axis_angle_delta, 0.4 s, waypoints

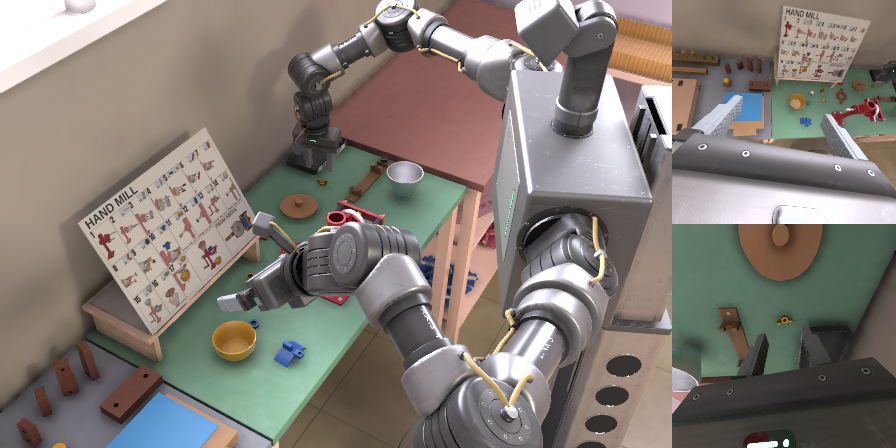R 515 -505 761, -5 -18 -98, 97 -23 0, 46. L 511 272 1116, 60 -45 -66, -60 -80 0, 110. Base. Camera 318 1047 1908, 8 -75 -65, -99 -10 0

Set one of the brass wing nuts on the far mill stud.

right position: 0.0 -0.3 -1.2; rotation: -0.90 -0.10 -0.43 0.4
left position: 0.0 0.0 0.0
base: 0.0 0.0 0.0
